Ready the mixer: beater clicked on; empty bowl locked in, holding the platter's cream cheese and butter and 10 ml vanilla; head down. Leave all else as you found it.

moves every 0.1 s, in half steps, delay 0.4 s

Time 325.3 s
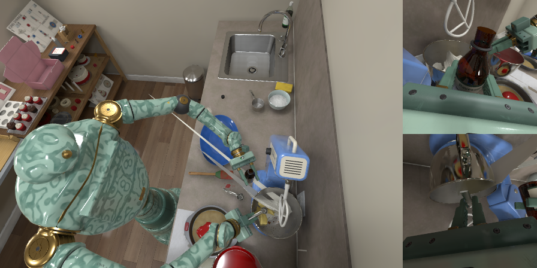C561 R519744277568565534456500590011e430677217 L523735312537521410407500462044e449693399

R425504481500530500500 L403494466500476500500
R428504472500540500500 L405492467500474500500
R432504461500546500500 L434492480499480498500
R438504455500550500500 L471494492
R445504454500552500500
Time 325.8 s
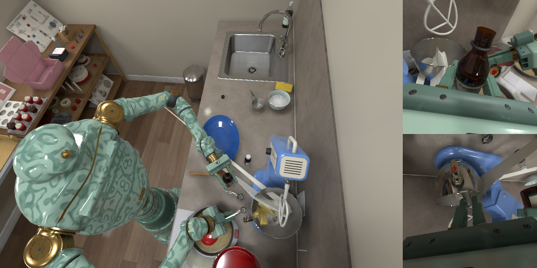C561 R498744276572565524468500595011e422686205 L498731305554521418416500445044e432709411

R446506456500552500500
R443506455500550500500
R440504455498550501500
R455502467498536501500
hold
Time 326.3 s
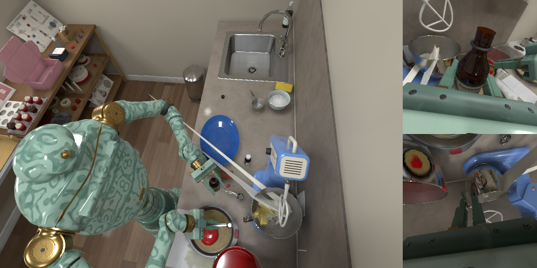C561 R482744265576564492511499599011e416696203 L489731303561521423422500438044e424718410

R496502498500504500500
R500502500500502500500
hold
hold
B500501500
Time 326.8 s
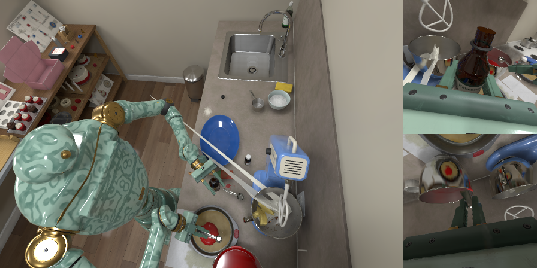C561 R473745259572564473535500594011e414703205 L489731303561521423422500438044e424718410

B499503500
B498507500
B497511500
B496515499
B495519499
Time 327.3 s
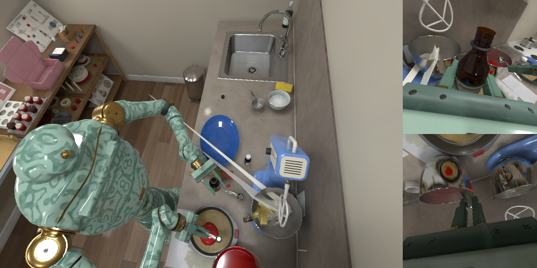C561 R473745259572564473536500593011e414703205 L489731303561521423422500438044e424718410

B495523499
B494526499
B493529499
B491532499
B491535499
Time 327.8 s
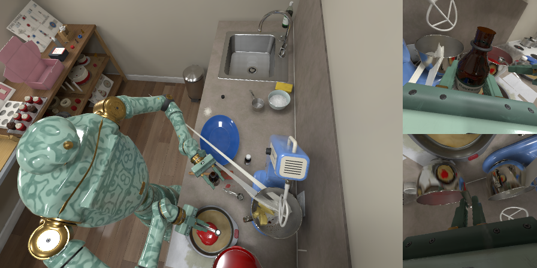C561 R473745268572564473536500593011e413703214 L489731311561521423421500438044e424718419

B490538499
B490540499
B489542499
B489544499
B488546499
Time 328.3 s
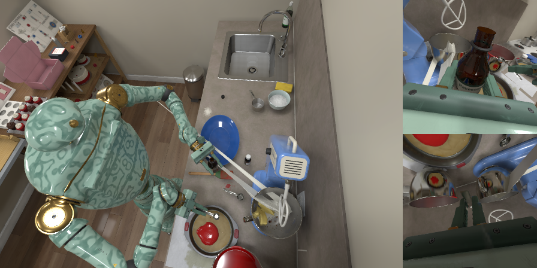C561 R471745285572564472536500593011e412703232 L488730329560521423421500438044e423718437

B488548499
B488549498
B488550498
B487550498
B487550499
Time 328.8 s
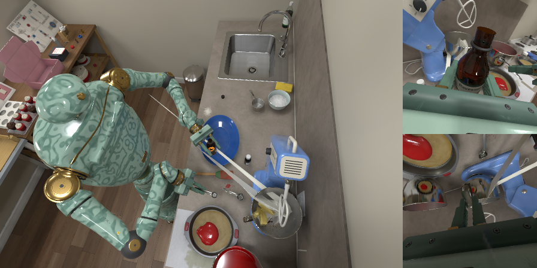C561 R470745309571564472537500593011e410703256 L486731353560521423421500439044e422718461

B487549499
B487549499
B488549498
B488548498
B488546499
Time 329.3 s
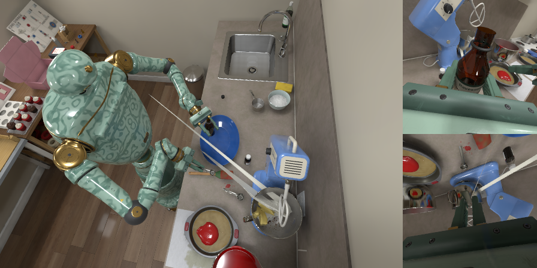C561 R468745336571564471537500593011e408703283 L485730380559521422421500439044e421718488

B489545499
B489543499
B490541499
B490538499
B491535499
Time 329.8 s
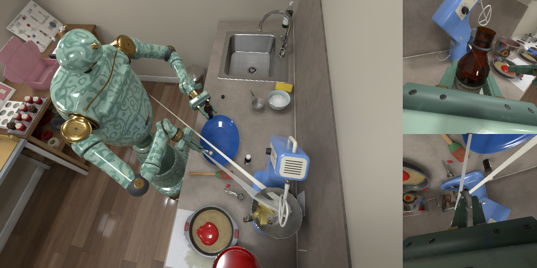C561 R467745362571564471538500593011e407703309 L484731405559521422420500440044e421718513

B492533499
B493530499
B493526499
B494523499
B495519499
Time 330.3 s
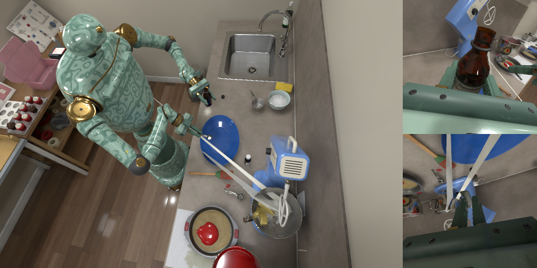C561 R466745382571564471538500592011e405703329 L483730425559521422420500440044e420718533

B496516499
B497512500
B498508500
B499504500
B500504500
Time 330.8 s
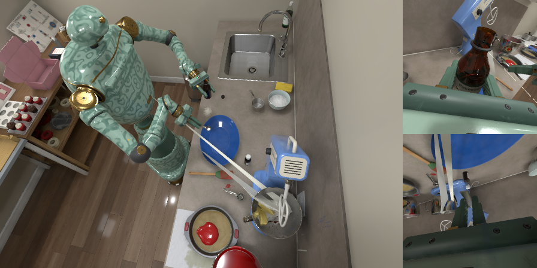C561 R465745393571564470538500592011e405703341 L483731437558521422420500440044e420718545

B502510500
B505519500
B507530500
B509539500
B511546499
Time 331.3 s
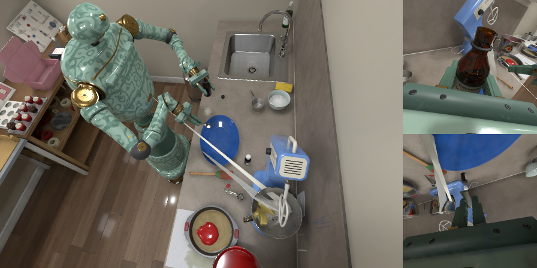C561 R466745396571564471538500592011e405703345 L483730439559521422420500440044e421718549

B512552499
B513556499
B514559499
B514559500
B513557500
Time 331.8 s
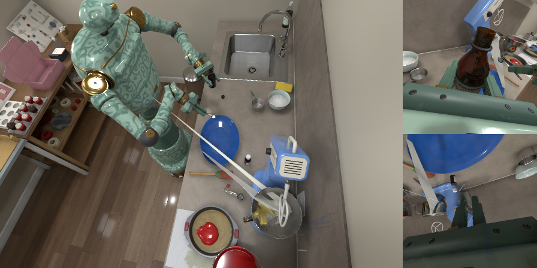C561 R475745416571564471539500592011e414703364 L493731459558521421420500440044e430718568

B513554500
B512550499
B510543499
B508535499
B506526500
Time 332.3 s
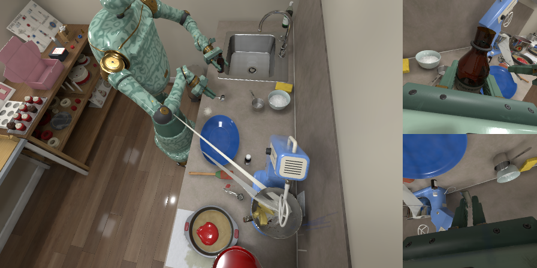C561 R489745444571564470539500592011e428703392 L506731488558520421420500441044e444718596

B504516500
hold
hold
hold
hold
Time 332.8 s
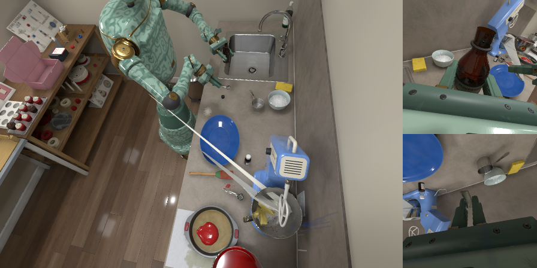C561 R497745460571564470539500592011e435703408 L514731504558520421419500441044e452718612

hold
hold
hold
hold
hold
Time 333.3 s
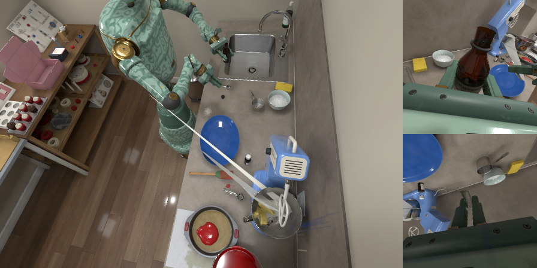C561 R496745460571564470539500592011e435703408 L514731503558521421420500441044e452718612

hold
hold
hold
R487542500 L493544498
R474586499500498500500 L490590497500498500500
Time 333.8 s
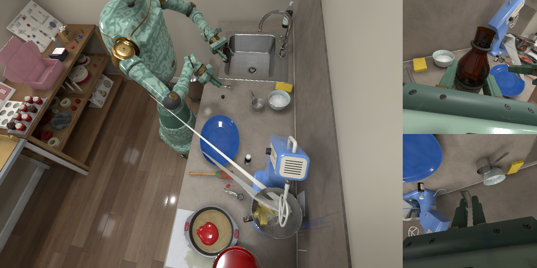C561 R497745460571564470539500592011e435703408 L514731503558521421420500441044e452718612

R467608500 L488612497
R467606500 L486612498
R468606501500498500500 L486612495500498500500
R468604501e485530517 L488610497
R467604500e487530520 L488612497501496502500
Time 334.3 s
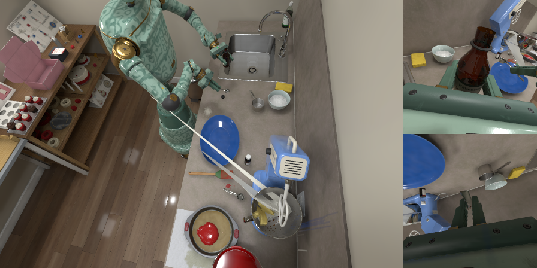C561 R493759459571564470538500592011e432708409 L513746502559520422420500440044e445726608

R469604499501498502500 L488608497
R473596501 L490598497
R480580500500498500500 L492584499
R488560501 L494562499
R496544501 L496544501
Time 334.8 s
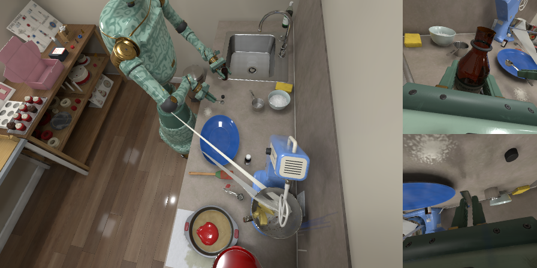C561 R484788459571564471537500593011e428718414 L510775502560521423421500439044e430740593

R498522501 L500522500
L500506500
hold
hold
hold
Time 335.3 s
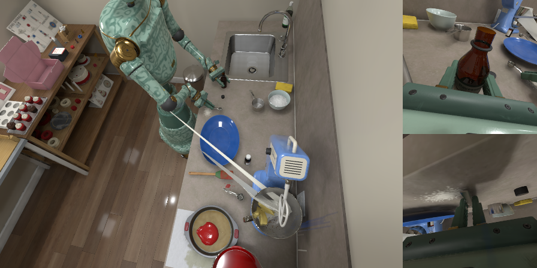C561 R482802460572564472536500593011e426724420 L509791501560521423421500438044e426743582

hold
R500500500500500500517
hold
hold
hold
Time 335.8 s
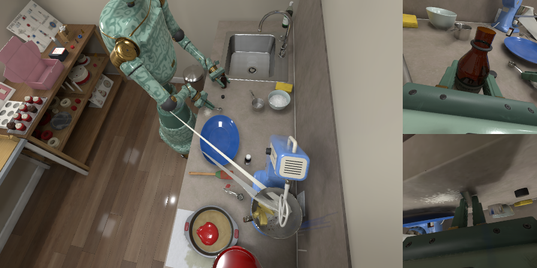C561 R481802460571564472536500593011e426724420 L509791501560521423421500438044e427743582

hold
hold
hold
hold
R498490501
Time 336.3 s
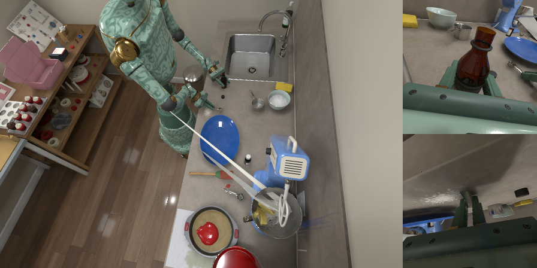C561 R481803460572564472536500593028e426724420 L509791501560521423421500438044e427743582

R492460503e503484480
R489432506501500502500
R496430511504500509500
R508444517506500518506
R525466529511500532500
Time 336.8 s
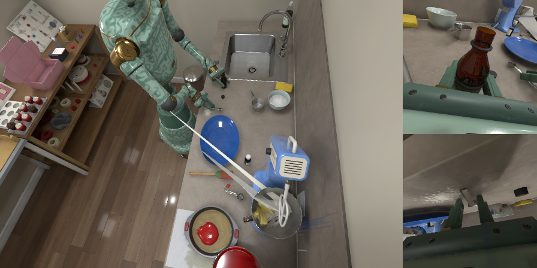C561 R481799460571564472536500593028e426722418 L509791501560521423421500438044e427743582

R536484538516500543504
R542492546519500548500
R544496547520500550504
R541496547520500553500
R541494547520500553505
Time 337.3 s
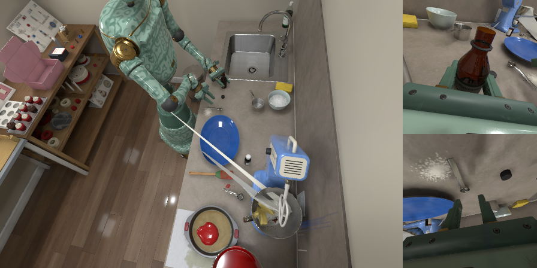C561 R485787466556580478536501593038e432715415 L509791501560521423421500438044e427743582

R541492547520500553500
R537492545521500547500
R522492529513500527500
R504496509504500509500
hold
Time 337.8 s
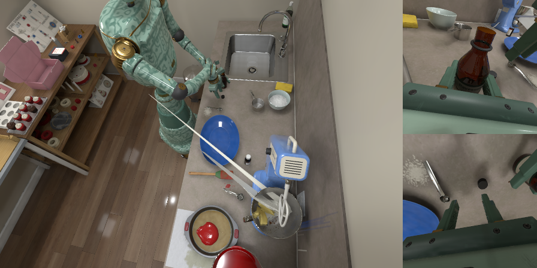C561 R496786478513599494536501593047e445707430 L509791501560521423421500438044e427743582

hold
hold
hold
hold
R499500498
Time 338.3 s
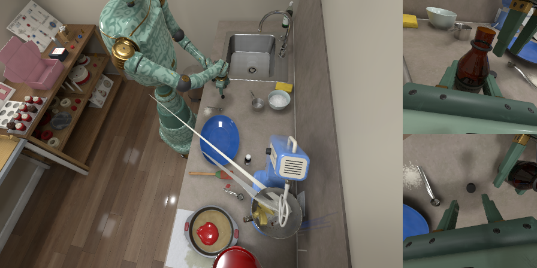C561 R499785482500600500536500593047e448706436 L509791501560521423421500438044e427743582

hold
hold
hold
hold
hold
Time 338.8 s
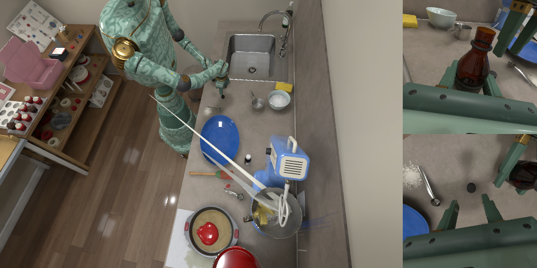C561 R499786481500600500536500593047e448706436 L509791501560521423421500438044e427743582

hold
hold
hold
R498532504500500500497 L500500500
R498562507 L500502500
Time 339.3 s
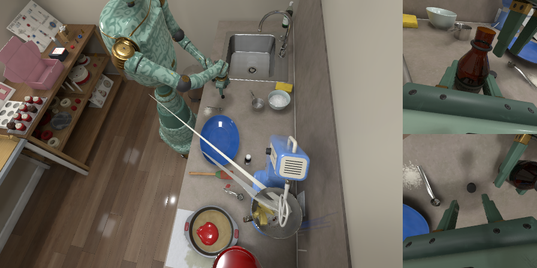C561 R499786481500600500536500593047e448706436 L509791501560521423421500438044e427743582

R498568507
R498558504
R500550503
R500542500
R500524500
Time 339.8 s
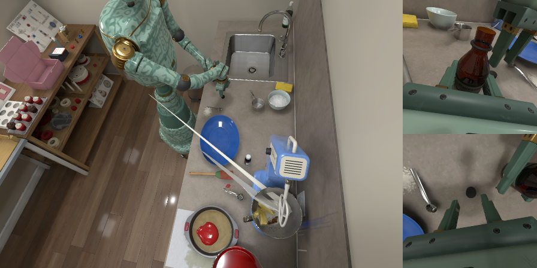C561 R499795482500600500536500593044e447711443 L509791501560521423421500438044e427743582

R500508500
hold
hold
hold
hold
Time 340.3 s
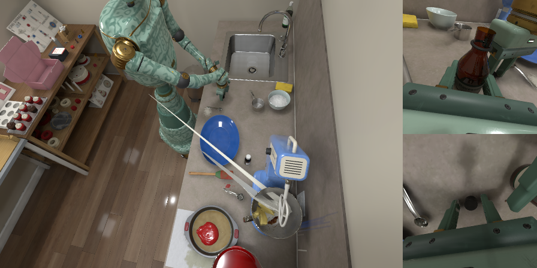C561 R499804483500600500536500593044e445714450 L509791501560521423421500438044e427743582

R503500500
hold
hold
hold
R499498498500500500460
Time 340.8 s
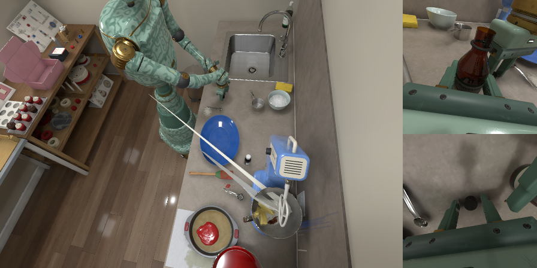C561 R499804483500600500536500593044e445714450 L509791501560521423421500438044e427743582

R499498498500500500460
R500500500500500500466
hold
hold
hold
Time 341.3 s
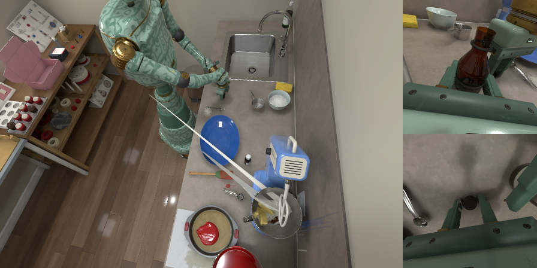C561 R499804483500600500536500593023e445714450 L509791501560521423421500438044e427743582

hold
hold
hold
R500456500
R500412500e518464431
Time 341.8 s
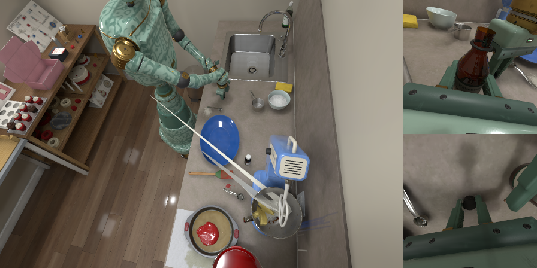C561 R499804483500600500536500593023e445714450 L509791501560521423421500438044e427743582

R499390498e522450430
R497392500
R498402501500498503500
R498416504500494503500
R501432512501484502500
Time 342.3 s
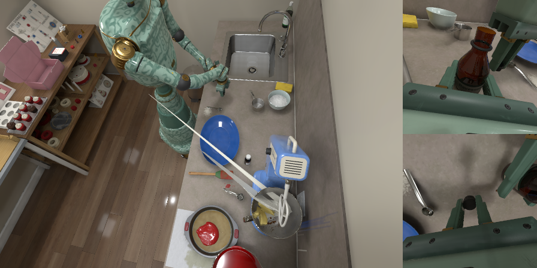C561 R499790483501600500536500593023e448708439 L509791501560521423421500438044e427743582

R502448519500472500500
R500460530500458500500
R501468537498446501500
R502476546498434501500
R502484552500426500500
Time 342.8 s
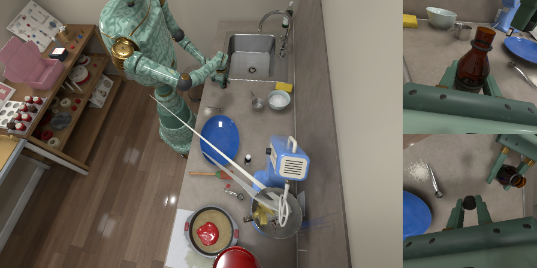C561 R499770485500600500525500597023e451699433 L509791501560521423421500438044e427743582

R500490550500426500500
R501492544500430500500
R501494544500432500500
R502494542499438498500
R501496527499460498500
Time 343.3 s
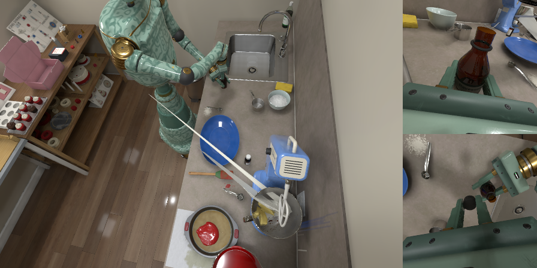C561 R500764496500600500466500594023e454697442 L509791501560521423421500438044e427743582

hold
R500500500502498499500
hold
hold
L498502501
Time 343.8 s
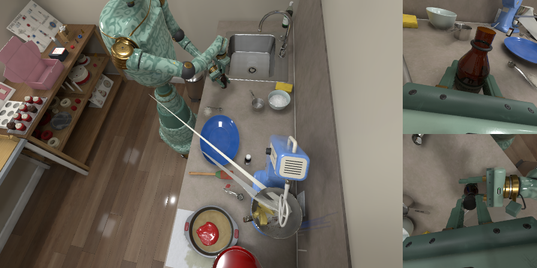C561 R500763505500600499430500571023e454697450 L509791501560521423421500438044e427743582

R501504502
R512524509
R517538515
R513538513500500500500
R508530507
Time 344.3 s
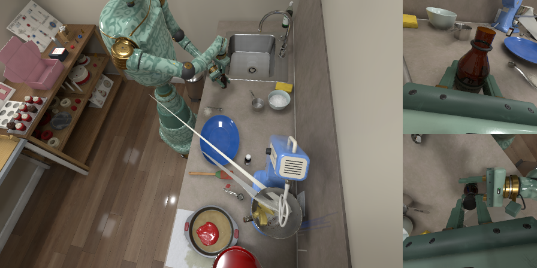C561 R500763505501600500430500571023e454698450 L509791501560521423421500438044e427743582

R502526503
R500520500
R500514500
hold
hold
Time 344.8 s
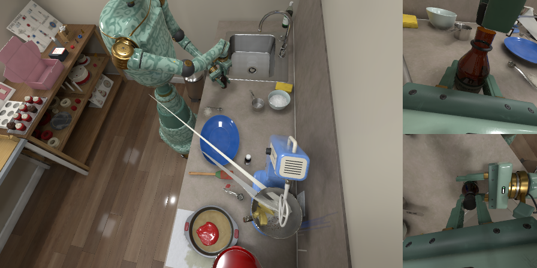C561 R503772507500600500430500571023e453701458 L509791501560521423421500438044e427743582

R500508500
hold
hold
R502498499500542500500
R500498500500584500500
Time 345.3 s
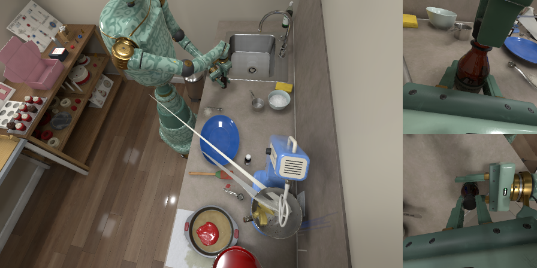C561 R503774507500600500430500571023e452702458 L509791501560521423421500438044e427743582

R500498500500602500500e503494498
R499498498500602500500
R502498499500602500500
R500498500500602500500
R500498500500604500500
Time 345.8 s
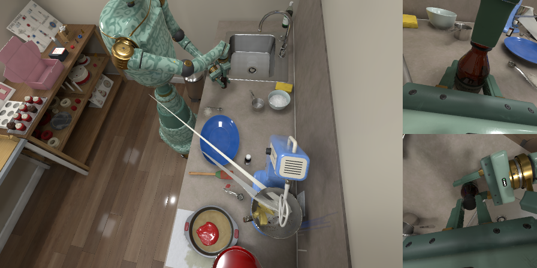C561 R503774507500600500471500596023e452701458 L509791501560521423421500438044e427743582

R499498498502604499500e505494496
R500498500502604499500
R500498500502602499500
R500498500500602500500
R502498499502604499500
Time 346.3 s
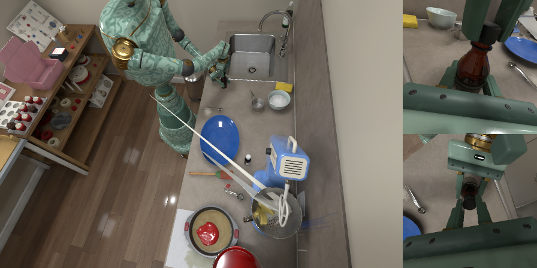C561 R503774507500600500560500580023e453701458 L509791501560521423421500438044e427743582

R502498499502604499500
R500498500502602499500
R500498500502602499500e505492496
R500498500502604499500
R502498499502604499500
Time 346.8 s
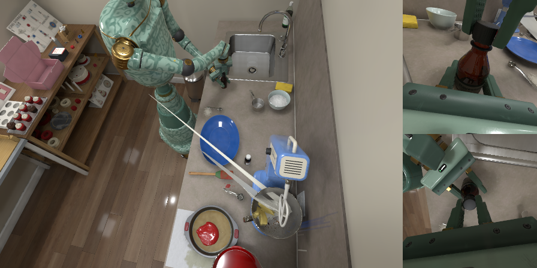C561 R503774507500600500600500498023e453701458 L509791501560521423421501438044e427743582

R502498499502602499500
R502498499502602499500
R500498500500604497500
R500498500500604497500
R502498499500602497500e505492496
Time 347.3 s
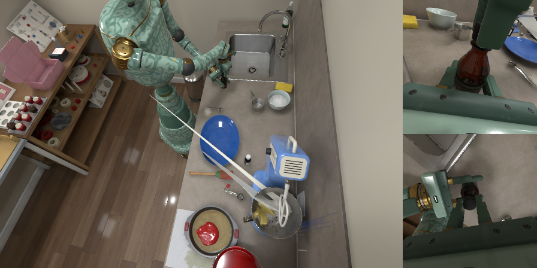C561 R503774507499600500558501418023e453700458 L509791501560521423421501438044e427743582

R502498499502602499500
R502498499502602499500
R500498500499604498500
R500498500499604498500
R500498500500606497500
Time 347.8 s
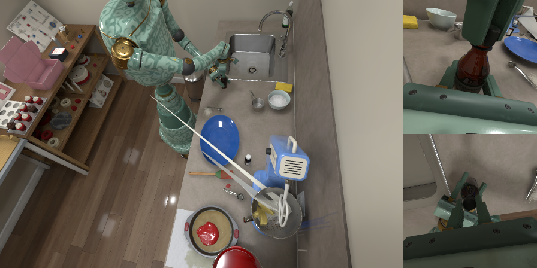C561 R503774507499600500468500405023e454699458 L509791501560521423421501438044e427743582

R502498499502600499500e503492498
R501498502502570499500
L501502502500492500500
L501502502
hold
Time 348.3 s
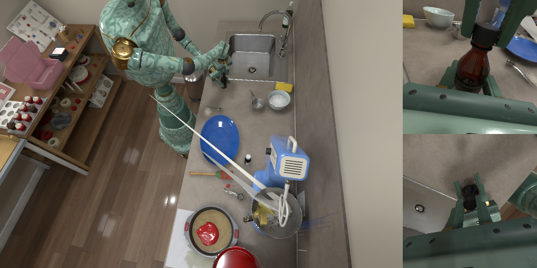C561 R503775507500600500406500465024e454698458 L509791501558521421419500441044e428742583

hold
R500498500500498500523
R499492498500490500500 L501500502
R499456498500490500500
R498420494500490500500 L500500500500498500504
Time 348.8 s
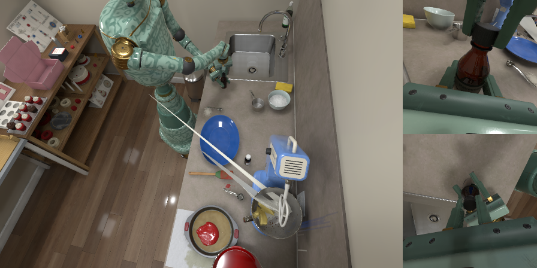C561 R503774507500600499403500476023e454698458 L509791501558521421420500440044e428742583

R499406483500478500500
R499410468500460500495 L499500498500500500533
R498418454498440501500
R496424445498428501497 L496498505
R496428442500424503500 L476492531
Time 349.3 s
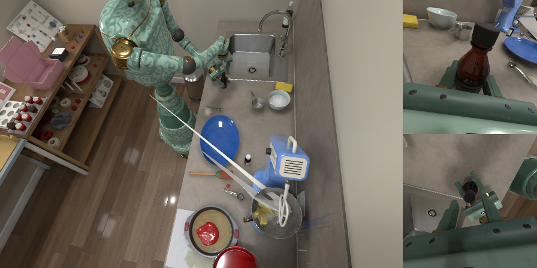C561 R503761505501600499407500464046e457691452 L509791501561521423422500438044e426743582

R498430444498424504500 L457482558e459494572
R496430445497424502500 L451468570e456486587
R496428445498422501495 L460452566e463478586
R498428441498422501500 L476430554e479470584
R498436444498428501500 L490412543
